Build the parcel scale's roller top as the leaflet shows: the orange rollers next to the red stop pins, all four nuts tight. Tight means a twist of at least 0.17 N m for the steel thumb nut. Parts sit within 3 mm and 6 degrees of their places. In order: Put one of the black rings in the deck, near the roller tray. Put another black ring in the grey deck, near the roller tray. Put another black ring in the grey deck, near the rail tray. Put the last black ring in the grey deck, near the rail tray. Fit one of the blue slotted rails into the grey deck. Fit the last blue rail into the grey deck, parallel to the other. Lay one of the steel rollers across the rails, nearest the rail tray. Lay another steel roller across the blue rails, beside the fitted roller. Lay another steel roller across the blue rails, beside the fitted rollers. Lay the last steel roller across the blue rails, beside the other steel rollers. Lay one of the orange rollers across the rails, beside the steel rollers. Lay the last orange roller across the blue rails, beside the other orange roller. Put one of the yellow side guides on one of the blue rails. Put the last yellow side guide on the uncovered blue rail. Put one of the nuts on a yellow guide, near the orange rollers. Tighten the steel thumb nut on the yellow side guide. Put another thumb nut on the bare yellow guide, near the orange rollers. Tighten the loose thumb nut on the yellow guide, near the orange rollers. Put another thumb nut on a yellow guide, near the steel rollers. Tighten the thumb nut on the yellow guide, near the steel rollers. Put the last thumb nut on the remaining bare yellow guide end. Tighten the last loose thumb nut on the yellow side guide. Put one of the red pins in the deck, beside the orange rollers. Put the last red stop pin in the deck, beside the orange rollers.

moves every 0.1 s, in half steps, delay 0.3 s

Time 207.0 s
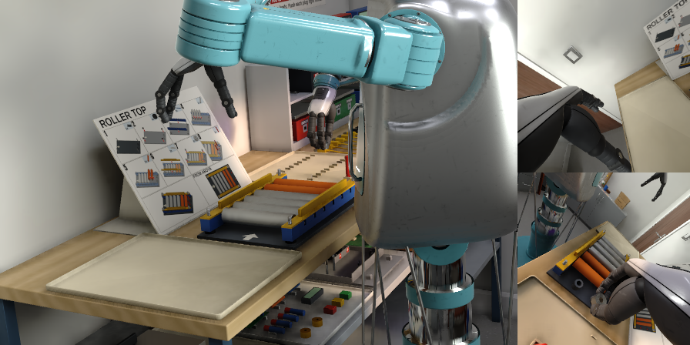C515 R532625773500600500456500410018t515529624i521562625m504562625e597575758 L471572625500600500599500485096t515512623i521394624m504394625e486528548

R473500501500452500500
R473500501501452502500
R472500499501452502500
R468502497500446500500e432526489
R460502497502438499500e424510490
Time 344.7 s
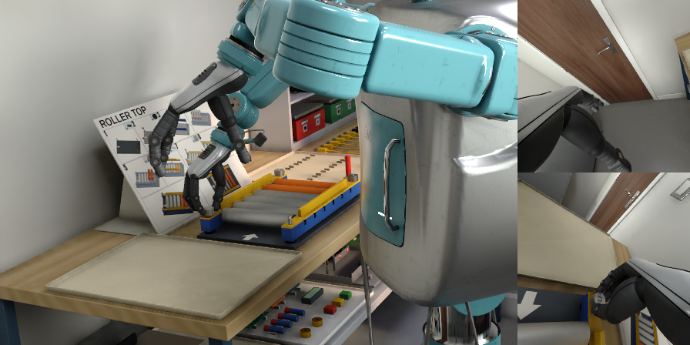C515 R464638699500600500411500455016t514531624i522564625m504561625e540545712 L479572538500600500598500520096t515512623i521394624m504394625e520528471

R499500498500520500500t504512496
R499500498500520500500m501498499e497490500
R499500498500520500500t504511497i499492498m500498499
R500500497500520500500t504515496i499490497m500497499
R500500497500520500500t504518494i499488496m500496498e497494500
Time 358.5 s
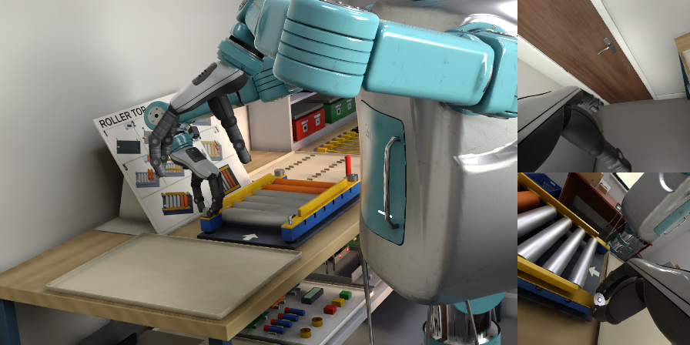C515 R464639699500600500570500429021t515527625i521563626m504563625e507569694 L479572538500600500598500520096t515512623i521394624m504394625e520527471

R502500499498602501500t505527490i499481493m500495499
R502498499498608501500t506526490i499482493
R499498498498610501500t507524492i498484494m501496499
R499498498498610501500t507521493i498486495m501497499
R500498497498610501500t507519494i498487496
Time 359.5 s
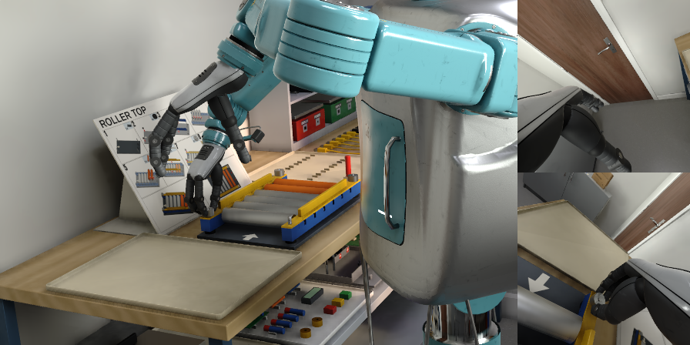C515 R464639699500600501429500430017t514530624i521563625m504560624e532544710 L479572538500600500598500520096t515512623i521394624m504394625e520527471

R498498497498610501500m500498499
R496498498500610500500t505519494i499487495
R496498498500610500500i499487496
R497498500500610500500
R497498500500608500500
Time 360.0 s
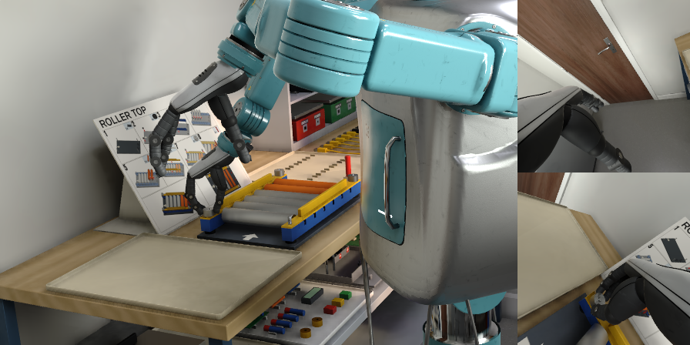C515 R464639699499600500405499531017t514529624i521562625m504560624e528534708 L479572538500600500598500520096t515512623i521394624m504394625e520527471

R498498501500608500500t506519494
R498498501500610500500
R497500500500610500500i500488496m500499500
R498500497502594499500
R498498497502552499500t504518495
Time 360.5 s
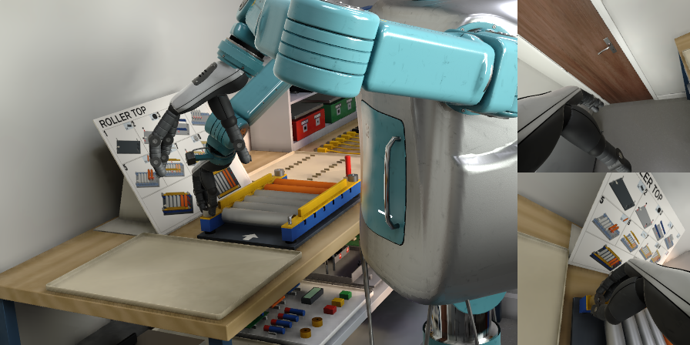C515 R464639699499600500465500593017t514529624i521562626m504560624e530558709 L479572538500600500598500520096t515512623i521394624m504394625e520527471

hold
R497500500500502500500t504516495
Rt504515495
Rt504514496i499488496
Rt504512497i499490497
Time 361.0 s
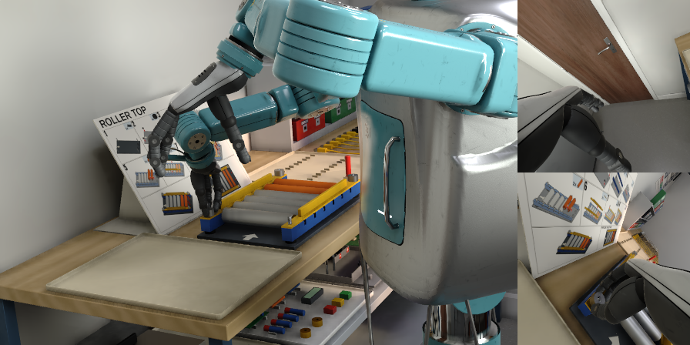C515 R464639699500600500526500596017t515530624i522563626m504561624e525580700 L479572538500600500598500520096t515512623i521394624m504394625e520527471

R498500501500498500500t502505499i499496499m500499500
R498500501500492500500t500499500i500501500m500501500
R497500500500476500500
R498500501501458502500t500499500i500502500m500502500
R498500501500430503500t500498500i500502500m500503500e529426541
R498500501500406500500t500496500i500504500m500505500
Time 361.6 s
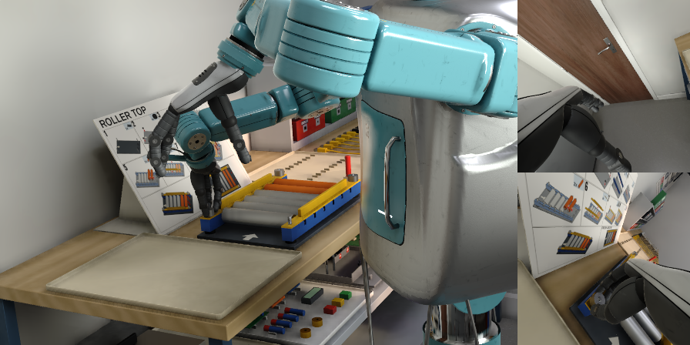C515 R464639699500600500523500597019t515529624i522565626m504561624e526578700 L479572538500600500598500520096t515512623i521394624m504394625e520527471

R500500500500394500500t500496500
R499500498500390500500m500503501
R499500496499388498500m500502501e470340493
R501498494499388498500t500501500
R502498499499390498500
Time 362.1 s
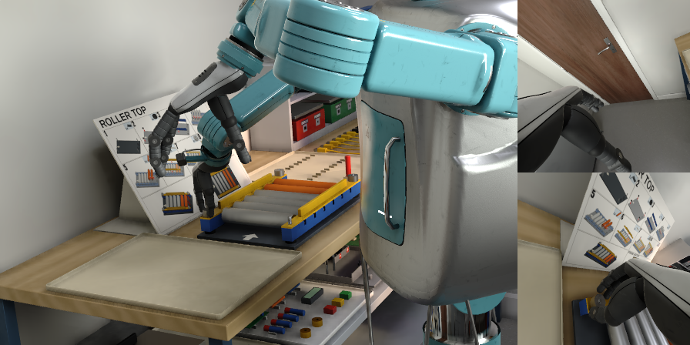C515 R464639700499600501459498591028t515524625i522569626m504567624e531557709 L479572538500600500598500520096t515512623i521394624m504394625e520527471

R504500502499390498500i499500499
R504500502499396498500
R505502504499402498500
R504502502500404500500
R500502500500398500500
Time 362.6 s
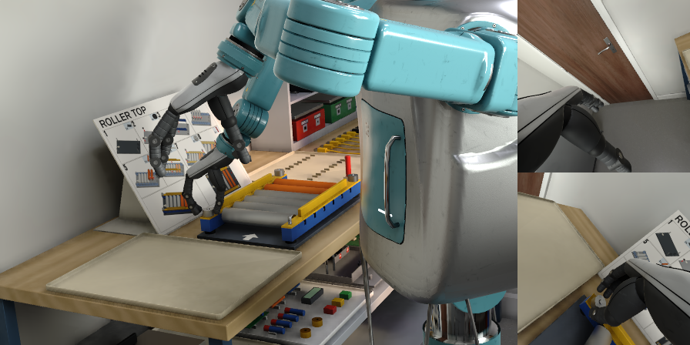C515 R463639699499600500400499505029t515525624i521569625m504568625e530533708 L479572538500600500598500520096t515512623i521394624m504394625e520527471

R499500498500392500500
R499500498500390500500
R500500500500390500500
R503500500502390499500
R503500500502390499500
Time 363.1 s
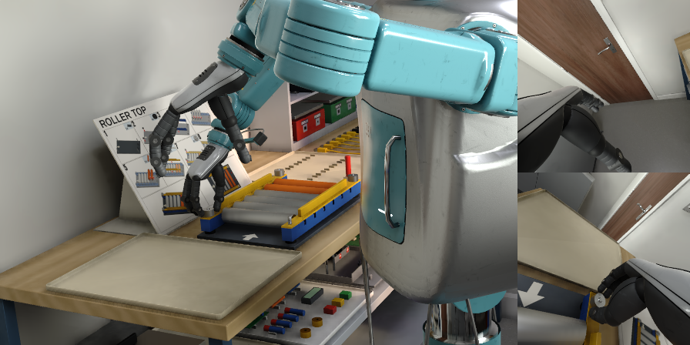C515 R464639699499600500437500422029t515525624i521569625m504568625e530549710 L479572538500600500598500520096t515512623i521394624m504394625e520527471

R500502500500392497500
R499502498500392497500
R498500497502390499500
R499498498502410499500
R499498498502452499500
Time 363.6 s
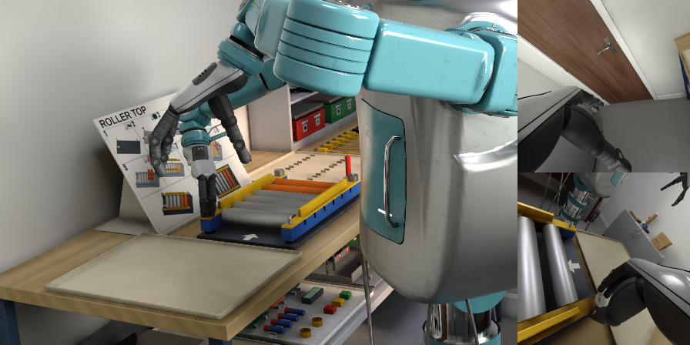C515 R464639699499600500522500402029t515525624i521569625m504569625e517565702 L479572538500600500598500520096t515512623i521394624m504394625e520527471

hold
R500502500
hold
Rt500503500i500499500m500498500
Rt500505500i500496500m500495500
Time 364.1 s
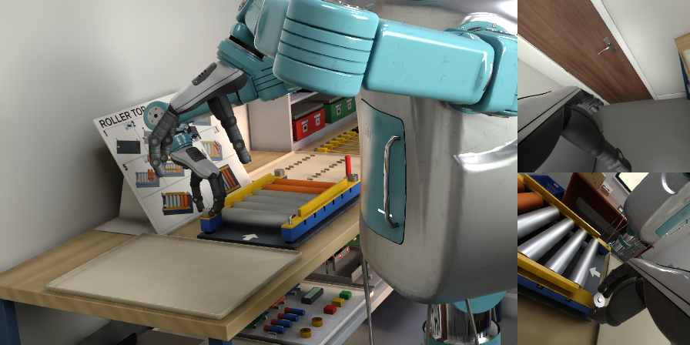C515 R464639699500600500574500433029t515525624i521569625m504569625e506569693 L479572538500600500598500520096t515512623i521394624m504394625e520527471

R500500500500504500500t500505500
R500500500500508500500t500502500i500496500m500495500
R500500500500514500500t501500500i500496501
R502500499500528500500
R502500499500546500500t501506498i500499499
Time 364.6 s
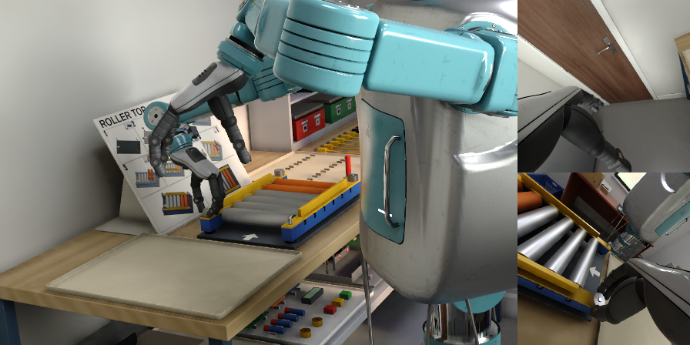C515 R464639699500600500572500431022t515528625i521566625m504564625e506569693 L479572538500600500598500520096t515512623i521394624m504394625e520527471

R500502500500570500500t502518495i500493497m501496498
R501502502500590500500t503526491i500487495m501493497
R500498500498602501500t503525491
R502498499498604501500i499486495m500493497
R500498497498604501500t504523492
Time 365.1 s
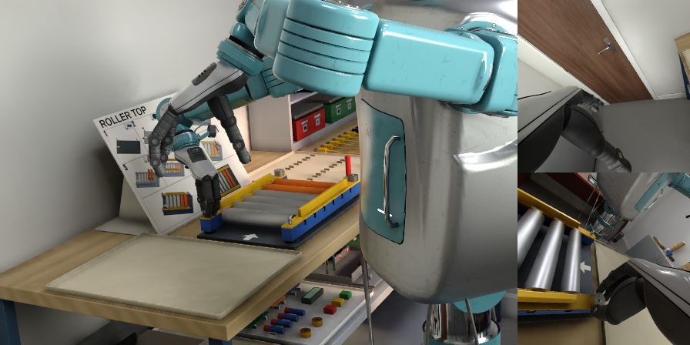C515 R464639699500600501538501407017t514530624i521563625m504561625e511568697 L479572538500600500598500520096t515512623i521394624m504394625e520527471

R500498497498604501500t505522493i498487496
R500498497498604501500t505521493i499488496
R499498498498604501500t504520494i499489497m500494498
R499498498498604501500t504519494i499490496m500495498
R500498497498602501500t504518495i499491497
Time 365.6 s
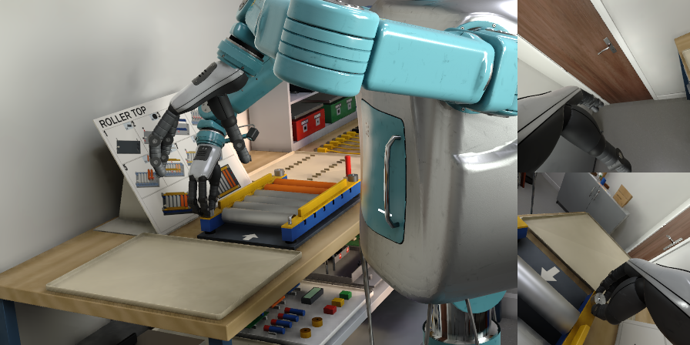C515 R464639699500600501448501415016t514530624i521563625m504560625e529552709 L479572538500600500598500520096t515512623i521394624m504394625e520527471

R499498498498598501500t504517495i499492497m501496498
R498498497498592501500t504516495
R498498497500584500500
R498498497500576500500
R498498497500570500500e485508497
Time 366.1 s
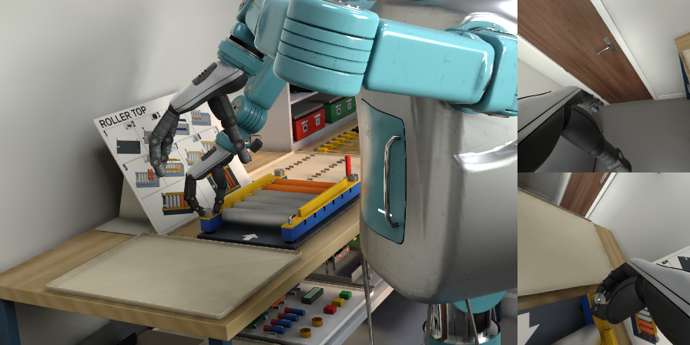C515 R464639699500600500401500489017t514530624i521563625m504561625e532535709 L479572538500600500598500520096t515512623i521394624m504394625e520527471

R499498498501568502500t504518495i500490497m500495498
R497498500501568502500m500494498
R497498500500568500500t505519494i499489496
R497498500500568500500
R497498500500568500500t507517495i499491497
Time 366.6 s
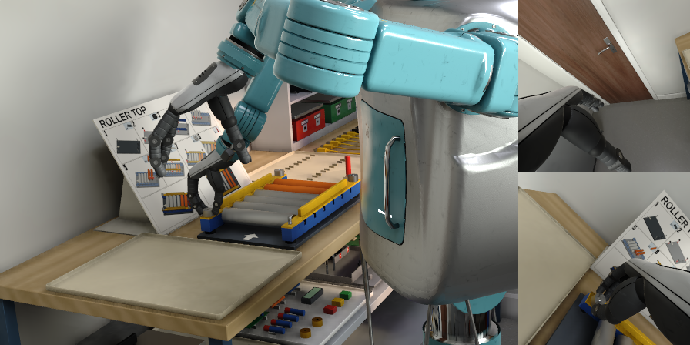C515 R464639699499600500415499553017t513530624i521563625m504561625e528535708 L479572538500600500598500520096t515512623i521394624m504394625e520527471

R497498500500568500500
R497498500500568500500t510516495m500495498
R497498500500568500500m500496498
R499498498500568500500t511515496i499492498
R496498498500568500500
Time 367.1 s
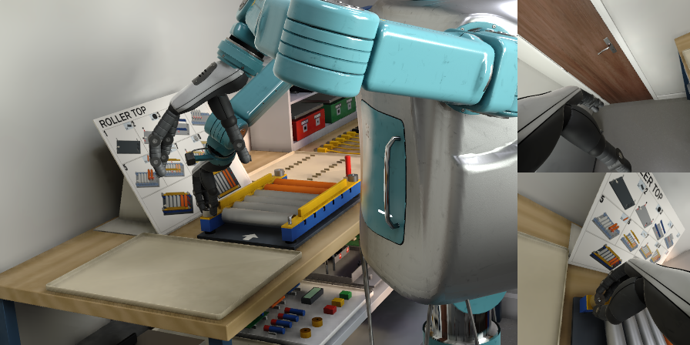C515 R464639699500600500467500595016t510531624i522562625m504560625e530559708 L479572538500600500598500520096t515512623i521394624m504394625e520527471

R496498498500568500500t512515496m500497499
R493498498501552502500t512513496m501500500
R494500499502526499500
Rt509512497i498492497m500498499
Ri498491497
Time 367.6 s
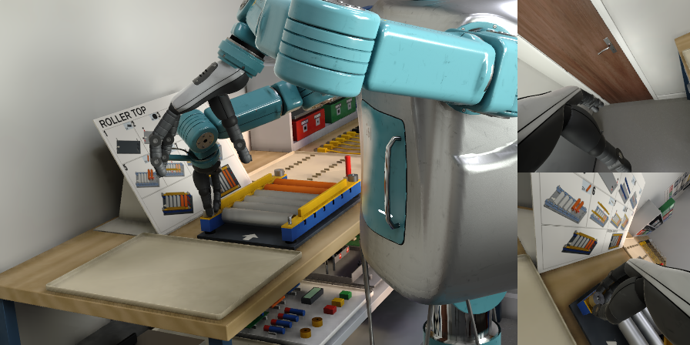C515 R465639699500600499520501598015t513531624i522564625m504559624e526576702 L479572538500600500598500520096t515512623i521394624m504394625e520527471

Ri498490497
Rt507509498i499493498m500498499
R496500501t502503500i500498500m500499500
R496500501501498502500t500499500i501501500m500501500
R496500501501496502500i500502500m500502500
R497500500500488500500t501499500i500502500m500502500
R498500501500470500500t501498500i500503500m501503500
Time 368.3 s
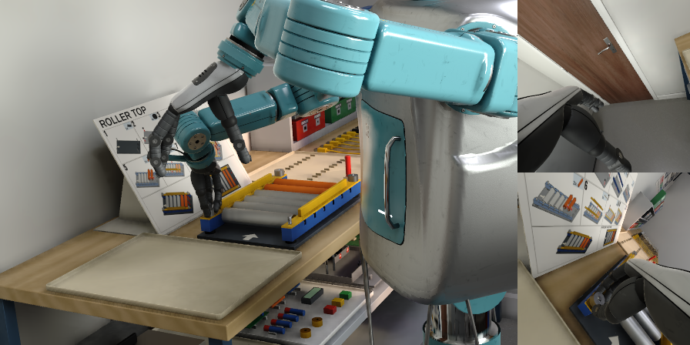C515 R464639699500600500526500597018t512530624i521565626m504560625e524579700 L479572538500600500598500520096t515512623i521394624m504394625e520527471

R498500501500452500500t501496500i500503500m501504500
R500500500500436500500i500501500m500504500
R500500500500424500500m500503500
R500500500500418500500t501499500m500502500
R499498498498418501500t502500500m500502500
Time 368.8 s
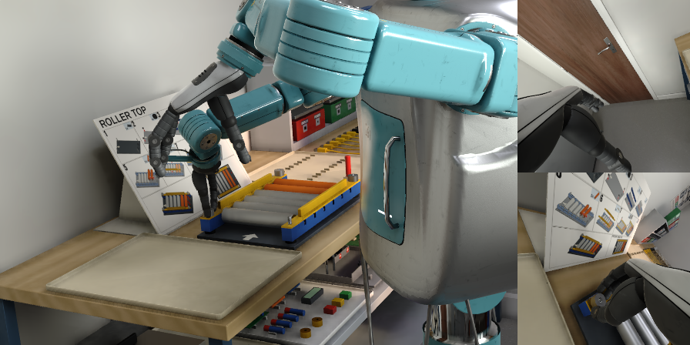C515 R464639699500600501500499600026t513526624i521569625m504565625e527574703 L479572538500600500598500520096t515512623i521394624m504394625e520527471

R500498497498418501500i500501500
R500500497499426498500
R502500499499456498500
R501500502
hold
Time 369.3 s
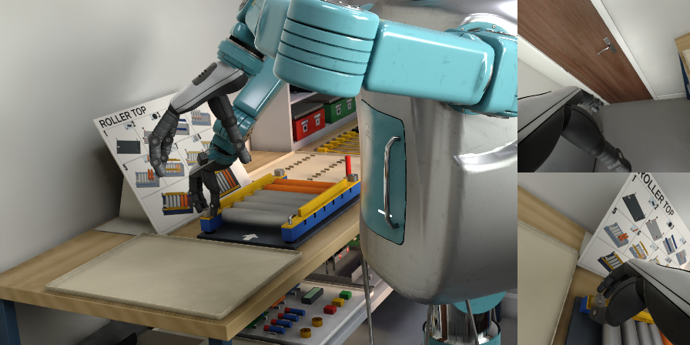C515 R464639699499600501433499574029t514525624i521569625m504569625e529546709 L479572538500600500598500520096t515512623i521394624m504394625e520527471

hold
R500500500500500500500
hold
Rt501503500i500496500m500498500
R500500500500502500500t501505500i500495500m500496500
R500500500500506500500i500495500
R500500500500508500500t500504500i500494500m500496500
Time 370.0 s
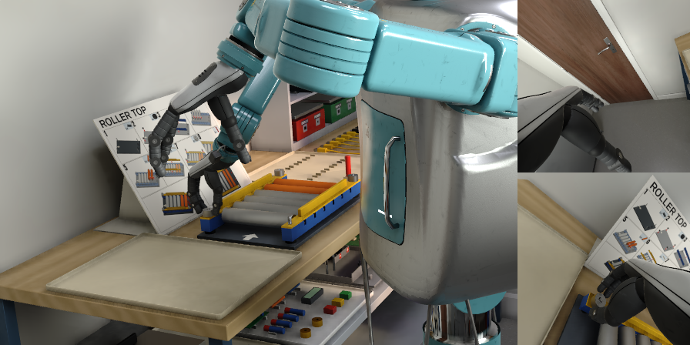C515 R464639699500600500424500565029t515525624i521569625m504569625e527539708 L479572538500600500598500520096t515512623i521394624m504394625e520527471

R500500500500510500500t500499500i500497500m500496501
R500500500500522500500i500500499m500496501
R500500500500536500500t501507498i499494498m500499499
R498500501500550500500t502518495i499487496m500497497
R500500503500560500500t502524492i499483494m500494496
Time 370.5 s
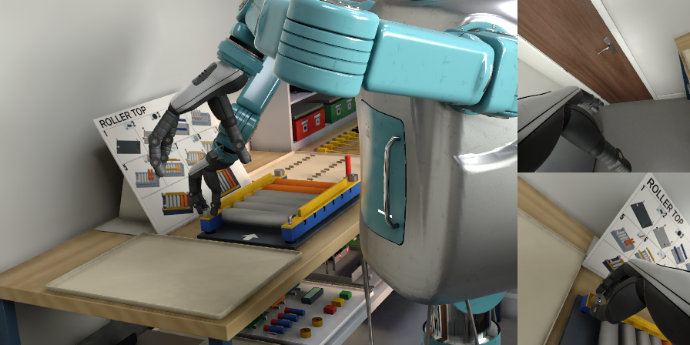C515 R464639699500600500429499570020t515528625i522563626m504563626e527540708 L479572538500600500598500520096t515512623i521394624m504394625e520527471

R501500502500564500500t503521493i499486495e507600490
R501500502500564500500t506522493i499486495
R504500502502564499500t508525491i498485494m501493497
R505500504502566499500t509527490i498484494m501491497
R507500502502566499500t508528489i498483493m501489496
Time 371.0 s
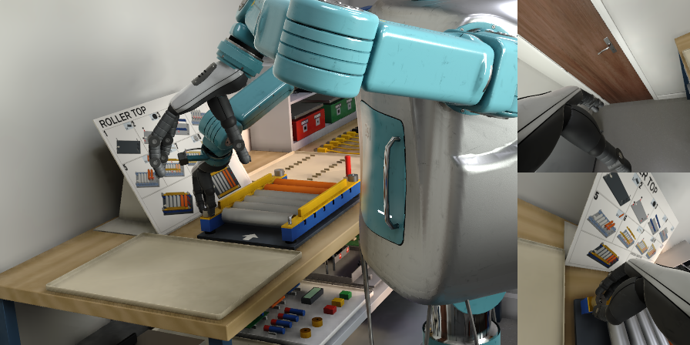C515 R463639699499600500470500596017t510530624i522560625m504563624e530560708 L479572538500600500598500520096t515512623i521394624m504394625e520527471

R506500501502558499500
R507500500500536497500t511526490i498484494m500490496
R507500500
Rt513523492i497487495
Rt514522492m500490496
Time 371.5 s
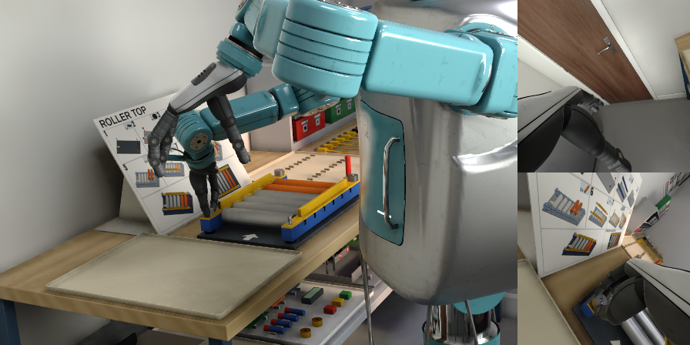C515 R463639699499600500523500597015t509532623i523559625m505564625e525578700 L479572538500600500598500520096t515512623i521394624m504394625e520527471

Rt512520493i497488495m500491497
Rt506510498i499494498m500496499
Rt493499500i501500500m501500500
Rt493498500i501501500m500501500
Ri500502500m500501500
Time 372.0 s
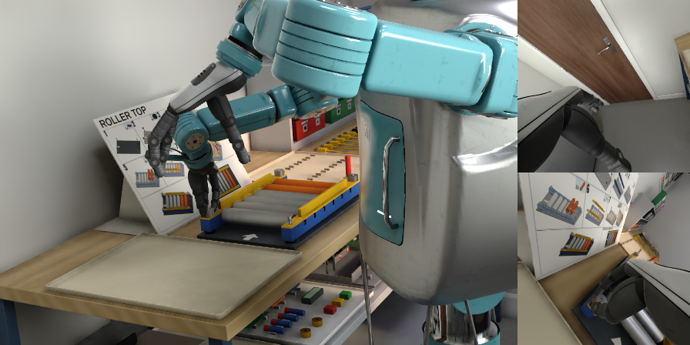C515 R463639699499600500526500597014t517532624i522559625m504564625e524580699 L479572538500600500598500520096t515512623i521394624m504394625e520527471

Rt497499499m500502499
Rt499497499i500502499m500503499
Rt502492500i499508499m500507500
Rt504494501i499509500m500505501
Rt504496501i497507500m500502500
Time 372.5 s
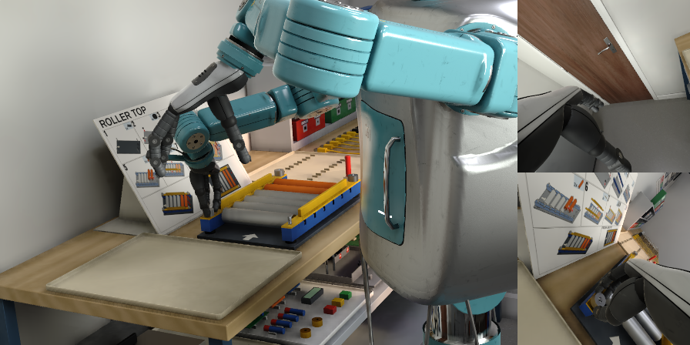C515 R464639699500600500526500596021t510529624i524563626m504567625e524580699 L479572538500600500598500520096t515512623i521394624m504394625e520527471

Ri498502500m500501500
R500488503501498502500t502500500
R500472503501494502500
R500462507500476500500
R501460514500450500500
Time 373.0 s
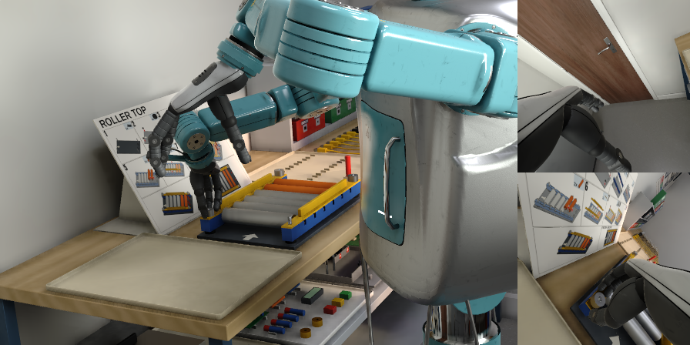C515 R464638699500600500526500597034t514522624i521572625m504571625e525579700 L479572538500600500598500520096t515512623i521394624m504394625e520527471

R501468522500434500500
R501476527500432500500
R496484528500432500500e488310511
R496488531499430498500e479324489
R500490540497430500500e495366481
